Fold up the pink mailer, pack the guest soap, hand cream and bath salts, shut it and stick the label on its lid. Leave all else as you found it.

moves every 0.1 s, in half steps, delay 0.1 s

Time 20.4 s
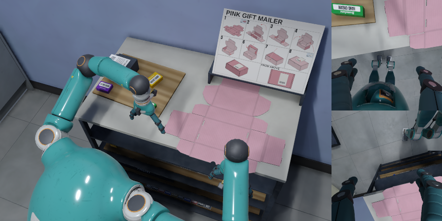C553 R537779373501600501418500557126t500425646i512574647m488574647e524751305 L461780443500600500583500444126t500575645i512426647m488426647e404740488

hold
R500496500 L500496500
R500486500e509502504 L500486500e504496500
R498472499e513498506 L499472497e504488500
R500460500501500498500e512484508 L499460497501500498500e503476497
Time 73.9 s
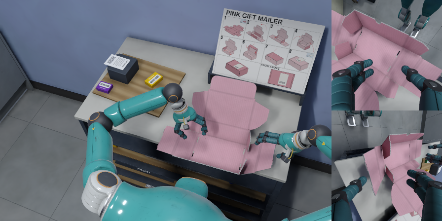C553 R572780411461588529420453536088t500447645i512553646m488552647e617698329 L503788434536591480408532479057t500541646i512465647m488467647e414758425

R446504530492508473500 L428508489455464473500t500489500i500505500m500505500
R455518523492506479500 L433524483453464474500t500488500i500506500m500505500
R459514524495504481500 L433522483456462475500t500498499i500504499m500503499
R458512522495504483500 L431522484456462475500t500491498i500512498m500510498
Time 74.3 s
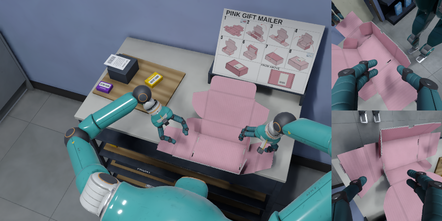C553 R562783417479594526414470541088t500447645i512553646m488552647e604688345 L488790430561572467426536443039t500530646i512473647m488474647e392766411

R455514523495504483500 L431524482455462473500t500497499i500502499m500502499
R445520528492504479500 L436524480457464473500t500489498i500506499m500506499
R437530534491504476500 L444528476458466476500t500500501i500497501m500496501
R436558539494504477500 L459542464461468478500e451534408
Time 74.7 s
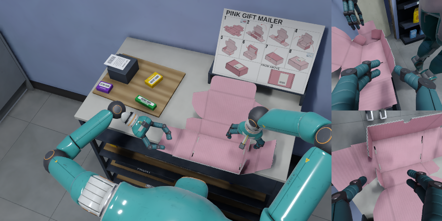C553 R550787423495598521412486545088t500447645i512553646m488552647e585684360 L475794426582547467452525416026t500523644i512479646m488479645e376773391

R439584542495504483500 L477556446460468476500e463544398
R447598540497502488500 L487568433460466476500
R456594535499502490500e412560562 L493570429462468477500
R474574518e432542540 L501554450475480486500
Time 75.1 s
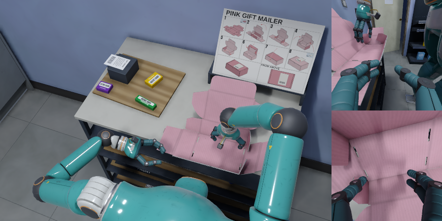C553 R538808431506598517412497548088t500447645i512553646m488552647e565696378 L471808413595522479478504403033t500526645i512476647m488475646e370784367

R490544507e464522519 L507530479490492494500
R501534502e480516512 L509518493
R502532501e484516511 L508512498
R500520500
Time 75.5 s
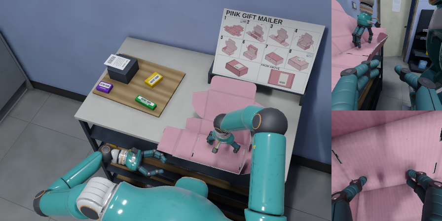C553 R537816432507598518412497548089t500446645i512552646m488552647e558700381 L473812410597519482482500402033t500526645i512476647m488475646e371787363

Ri500500501 L500502500
hold
hold
Rt500502501
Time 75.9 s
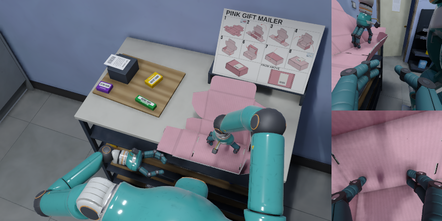C553 R537816432507598518412497548089t500446645i512552646m488552647e558700381 L473813410596519482481500402033t500526645i512476647m488475646e371787363

hold
Ri500501501
L501498504
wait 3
R501514498t500502501 L503500495
R501518498 L509500489500498500500
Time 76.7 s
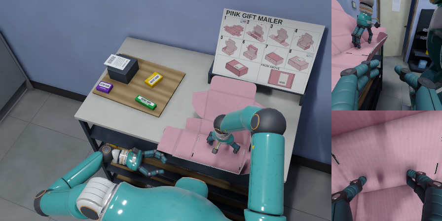C553 R537816432507598518412497548089t500446646i512552646m488552647e558700381 L473812410596519482481500402033t500526645i512476647m488475646e371787363

L536500486500502500500
Rt500503500i500502501 L559500490500506500500
L554498514500508500500
L536496540500510500500
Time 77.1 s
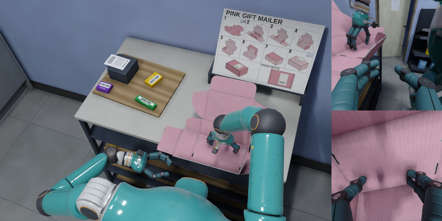C553 R537816432507598518412497548089t500446646i512552646m488552647e558700381 L482813407596519479479500402033t500526645i512476647m488475646e376791367

L527492551500510500500
Ri500501502 L528488548500510500500i500499500
L537488535500508500500
L546486522500508500500
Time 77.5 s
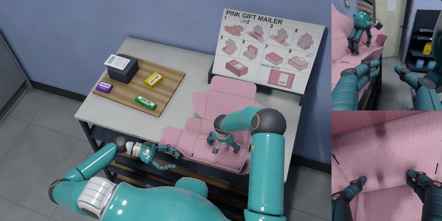C553 R537816432506598518412497548089t500446645i512552647m488552647e559700381 L488811417594519472472500404033t500526645i512476647m488475646e384793380

Rt500503501 L552490506i500498500
Ri500502501 L553494496
L556494491
Ri500502500 L556494493e527504523
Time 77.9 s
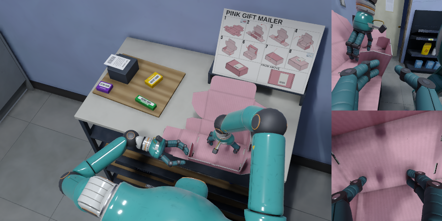C553 R537815432506598519412496548088t500446646i512552647m488552647e559700381 L499809417593519470469500405033t500526645i512476646m488475646e390795385

L556496493
Rt500503500 L551496490
L531498493i500501500
hold
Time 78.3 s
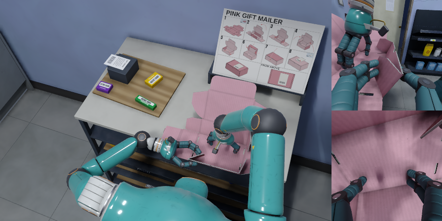C553 R537816432506598518412497548088t500447646i512552647m488552647e559700381 L510808415593519470469500405035t500527645i512475646m488475646e396796389

Lt500499500
Lm500501500
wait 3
Rt500503501 Lm500501501
L503502503
hold
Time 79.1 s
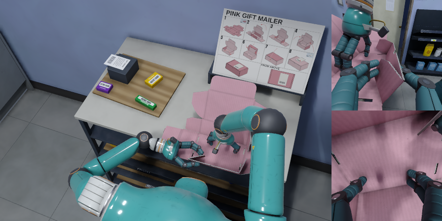C553 R537816432506598518412497548088t500447645i512552647m488552647e559700381 L510808415593519470469500405034t500527646i512475646m488475647e396796389

Lt500498500m500501500
L501502502
hold
L493502504m500501499
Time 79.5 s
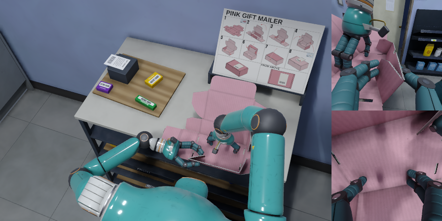C553 R537816432506598518412497548088t500447646i512552647m488552647e559700381 L511808415593519470469500405033t500526646i512475646m488475647e396796389

L461504515
L422504526t500499499
L405504531500498500500
L405504533500494500500t500501500m500499500
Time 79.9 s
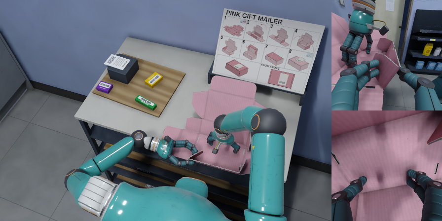C553 R537816432507598518412497548088t500447646i512552647m488552647e559700381 L499808419594519470470500405032t500525645i512475646m488476646e388793385

L411502539500488500500m500499500
L422502549500482500500
L463504569498482501500e493490504
L508506587498484501500e525500539
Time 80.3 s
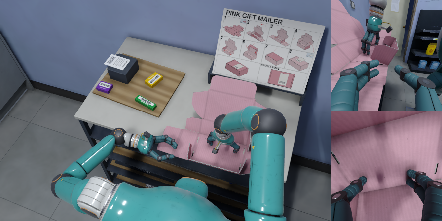C553 R537816432507598518412497548088t500447646i512552647m488552647e559700381 L481809428596519480480500402033t500526645i512475646m488475646e382790381

L529506598500486500500e546506552
L531508597500486500500e549506550
Ri500501500 L529506596500484500500
L530510593500484500500
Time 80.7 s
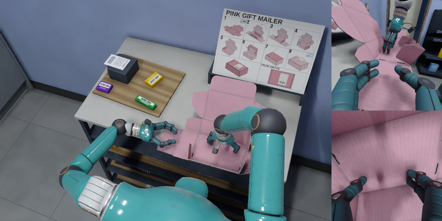C553 R537816432507598518412497548088t500447646i512552647m488552647e558700381 L487810449598519491491500400033t500526645i512475646m488475646e393791392

L531508595501486502500
L531506597501486502500
Ri500501501 L531506595500484500500
L534508586500486500500
